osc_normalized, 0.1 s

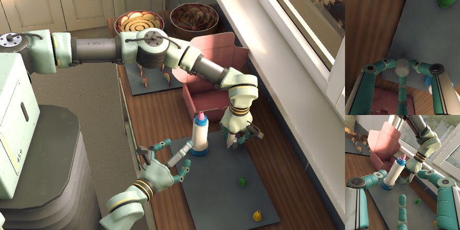R 485 90 909, 57 82 -6, 82 -57 0, 76, tips 0 -46 147, 40 23 147, -39 23 147. L 655 219 795, -1 0 -100, -37 -93 1, 34, tips 0 25 147, 22 -13 147, -22 -13 147. Base. Camera 474 -612 1839, -1 67 -74, 100 2 1

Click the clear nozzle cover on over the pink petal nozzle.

[0.000, 0.000, 0.000, 0.000, 0.000, 0.000, -0.07, 0.000, 0.000, 0.000, 0.000, 0.000, 0.000, 0.000, 0.000, 0.000, 0.000, 0.002, 0.005, 0.000, 0.000, 0.009, 0.79, 0.000, -0.011, 0.000, -0.007, 0.007, 0.000, 0.010, 0.006, 0.000, 0.000, 0.000, 0.000]
